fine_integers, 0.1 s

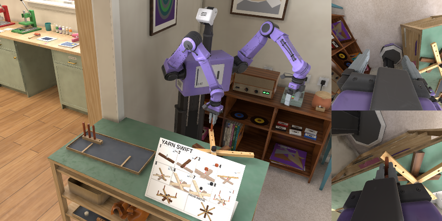R 306 -36 134, 0 0 -100, 87 50 0, 13. L 465 390 302, 0 0 -100, 34 -94 0, 94. Base. Camera 1639 -831 1075, -82 29 -50, 32 95 3
30570,-3631,13402,-15676,-27170,8,1275,46469,38972,30217,30903,5473,52,9400,0,0,0

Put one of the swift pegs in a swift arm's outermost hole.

30582,-3616,13293,-15678,-27181,11,3175,46480,38962,30215,30903,5473,50,9400,-9,5,-2
